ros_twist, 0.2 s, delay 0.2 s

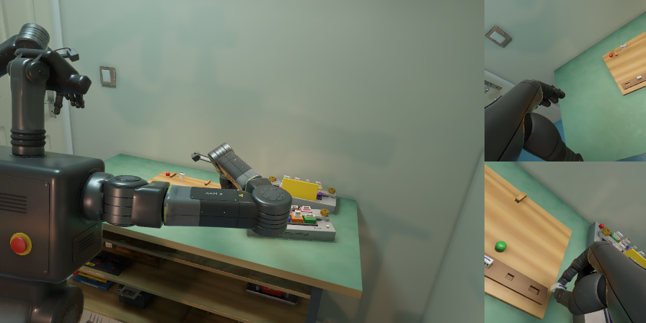R 497 -388 76, 6 -1 -100, 98 -21 6, 0, tips 15 36 124, 17 54 125, 6 44 71, -10 40 63, -21 39 57. L 386 124 361, 0 0 -100, -100 0 0, 96, tips 15 12 123, 21 -106 124, 4 -106 125, -13 -107 122, -28 -104 102. Base. Camera -558 -544 598, 93 10 -34, 14 -99 9

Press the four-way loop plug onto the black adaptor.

right_twist: {linear: {x: 0.000, y: -0.271, z: 0.053}, angular: {x: 0.01, y: 0.01, z: 0.28}}
right_gripper: {position: 0.000}
right_thumb: {thumb_x: 0.006, thumb_y: -0.002, thumb_z: -0.001}
right_index: {index_x: 0.000, index_y: 0.000, index_z: 0.000}
right_middle: {middle_x: 0.000, middle_y: 0.000, middle_z: -0.006}
right_ring: {ring_x: 0.000, ring_y: 0.000, ring_z: -0.008}
right_little: {little_x: -0.002, little_y: -0.001, little_z: -0.007}
left_twist: {linear: {x: 0.000, y: 0.000, z: 0.000}, angular: {x: 0.00, y: 0.00, z: 0.00}}
left_gripper: {position: 0.096}
left_thumb: {thumb_x: 0.000, thumb_y: 0.000, thumb_z: 0.000}
left_index: {index_x: 0.000, index_y: 0.000, index_z: 0.000}
left_middle: {middle_x: 0.000, middle_y: 0.000, middle_z: 0.000}
left_ring: {ring_x: 0.000, ring_y: 0.000, ring_z: 0.000}
left_little: {little_x: 0.000, little_y: 0.000, little_z: 0.000}
cmd_vel: {linear: {x: 0.000, y: 0.000}, angular: {z: 0.00}}
